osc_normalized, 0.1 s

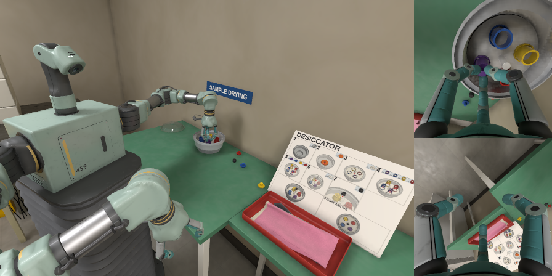R 489 -30 136, -1 39 -92, -1 92 39, 80, tips 0 -48 147, 41 24 147, -42 24 147. L 228 619 91, 0 2 -100, -64 77 1, 9, tips 0 11 146, 11 -6 146, -12 -6 146. Base. Camera 725 -332 616, -42 79 -44, 87 48 3

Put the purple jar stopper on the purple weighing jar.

[0.000, 0.000, 0.000, 0.000, 0.000, 0.000, -0.13, 0.000, 0.000, 0.000, 0.000, 0.000, 0.000, 0.000, 0.000, 0.000, 0.000, 0.000, 0.000, 0.000, 0.000, 0.000, 1.00, 0.000, 0.019, 0.006, 0.000, 0.000, 0.000, -0.019, -0.019, 0.013, 0.000, 0.000, 0.000]
